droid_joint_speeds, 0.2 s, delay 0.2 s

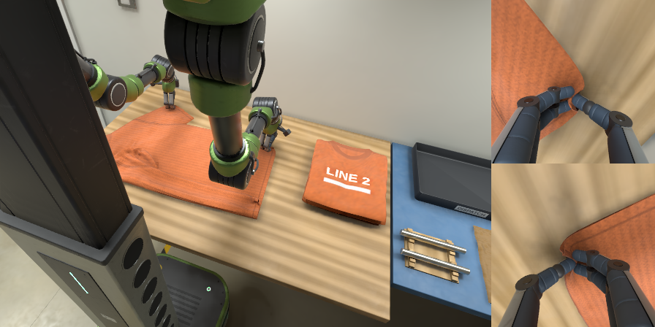R joints -2 8 81 -13 -54 -159, 572 -225 14, -5 0 -100, -96 26 5, 0, tips 0 -5 141, 12 7 143, -12 7 143. L joints 2 25 57 -14 -46 -159, 664 265 14, -5 0 -100, 95 30 -5, 0, tips 0 7 141, 12 -7 143, -12 -7 143. Torso joints 710. Base. Camera -317 -394 843, 67 19 -72, 33 -94 6

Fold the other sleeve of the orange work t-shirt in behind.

[-0.01, -0.01, 0.01, 0.00, 0.00, 0.01, 1.00, 0.000, 0.000, 0.000, 0.000, 0.000, 0.000, 0.000, -0.007, 0.000, 0.00, -0.01, 0.02, 0.00, -0.01, 0.00, 1.00, 0.000, 0.000, 0.000, 0.000, 0.000, 0.000, 0.000, 0.000, 0.000, 0.000, 0.000, 0.000, 0.00]
